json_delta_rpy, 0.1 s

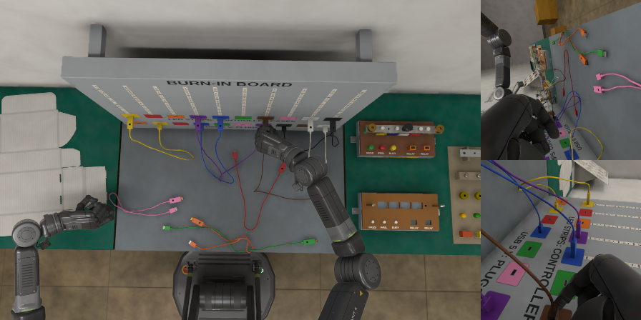R 643 -146 186, 80 5 -60, -3 100 5, 5, tips 15 32 124, 16 59 126, 7 45 62, -10 43 55, -22 42 51. L 410 356 163, 73 -34 -59, 42 91 0, 16, tips 17 -25 106, 17 -69 108, 6 -43 74, -10 -40 66, -21 -39 60. Base. Camera 402 -62 1275, 13 -1 -99, 1 -100 1

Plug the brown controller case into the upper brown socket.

{"right": {"grip": 0.00, "thumb": {"thumb_x": -0.5, "thumb_y": -8.6, "thumb_z": 2.9}, "index": {"index_x": -1.5, "index_y": 9.0, "index_z": 3.5}, "middle": {"middle_x": 0.0, "middle_y": 0.0, "middle_z": -0.9}}, "left": {"position": {"x": 2.8, "y": -7.4, "z": -1.0}, "rotation": {"roll": -0.3, "pitch": 0.0, "yaw": 0.2}}}
